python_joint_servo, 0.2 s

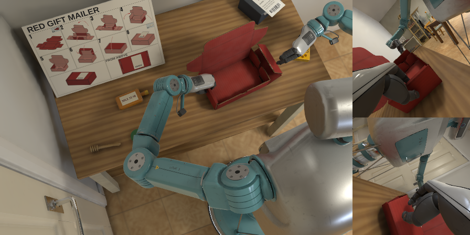R joints 45 51 -53 89 133 -71 -113, 414 -157 885, 9 61 -79, -45 73 51, 11, tips 15 28 123, 16 64 124, 6 44 73. L joints 51 44 -65 93 105 -51 -67, 441 111 824, 1 -26 -96, 0 96 -26, 0, tips 16 -36 124, 16 -54 124, 6 -46 63. Torso joints 298. Base. Camera 41 438 2139, 26 -13 -96, -42 -91 1
right.servo_j([0.784, 0.890, -0.922, 1.552, 2.315, -1.244, -1.976])
right.gripper.move(0.011)
right.move_thumb(0.015, 0.028, 0.123)
right.move_index(0.016, 0.064, 0.124)
right.move_middle(0.006, 0.044, 0.073)
left.servo_j([0.898, 0.775, -1.130, 1.618, 1.838, -0.895, -1.173])
left.gripper.move(0.000)
left.move_thumb(0.016, -0.036, 0.124)
left.move_index(0.016, -0.054, 0.124)
left.move_middle(0.006, -0.046, 0.063)
torso.move(0.298)
base.move(0.000, 0.000, 0.000)

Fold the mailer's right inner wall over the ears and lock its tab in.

right.servo_j([0.736, 0.850, -0.887, 1.395, 2.429, -1.308, -2.002])
right.gripper.move(0.016)
right.move_thumb(0.015, 0.025, 0.125)
right.move_index(0.015, 0.068, 0.126)
right.move_middle(0.006, 0.044, 0.074)
left.servo_j([0.894, 0.769, -1.131, 1.604, 1.844, -0.899, -1.183])
left.move_thumb(0.019, -0.062, 0.113)
left.move_index(0.021, -0.034, 0.115)
left.move_middle(0.006, -0.045, 0.063)
